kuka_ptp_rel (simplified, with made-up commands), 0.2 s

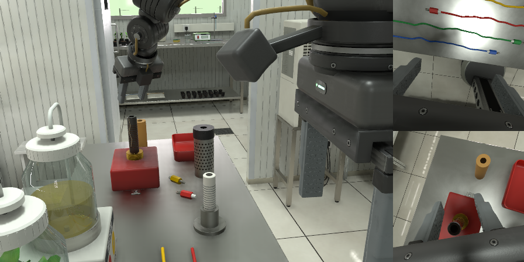R joints 112 9 -137 77 -71 3 -149, 671 -296 1096, 29 -46 -84, -85 -53 0, 48. L joints -35 130 33 119 -66 23 147, 434 413 1160, 0 0 -100, 0 -100 0, 110. Torso joints 836. Base. Camera 559 657 1323, -6 -94 -33, -100 7 -2

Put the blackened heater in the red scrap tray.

R: PTP_REL {A1 -1.97, A2 -2.92, A3 -0.86, A4 3.32, A5 1.21, A6 -7.20, A7 2.19}
L: PTP_REL {A1 -0.07, A2 0.22, A3 0.14, A4 0.06, A5 0.04, A6 0.05, A7 0.27}
